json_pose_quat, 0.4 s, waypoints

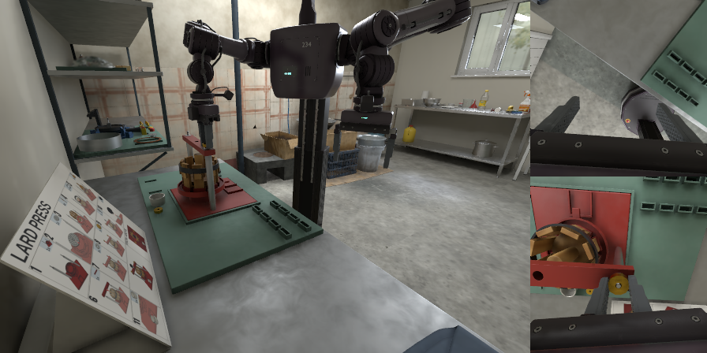R 569 -124 268, 0 0 -100, 36 93 0, 27. L 506 331 265, 0 0 -100, 0 -100 0, 110. Base. Camera 1145 410 451, -81 -45 -36, -49 87 0
{"right": {"position": [0.569, -0.124, 0.268], "rotation": [0.002, 0.185, 0.983, 0.001], "gripper": 0.027}, "left": {"position": [0.506, 0.331, 0.265], "rotation": [0.001, 1.000, 0.000, -0.001], "gripper": 0.110}, "base": [0.000, 0.000, 0.000]}

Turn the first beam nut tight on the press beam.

{"right": {"position": [0.567, -0.124, 0.268], "rotation": [0.001, 0.182, 0.983, 0.000], "gripper": 0.042}, "left": {"position": [0.505, 0.331, 0.265]}, "base": [0.000, 0.001, 0.000]}
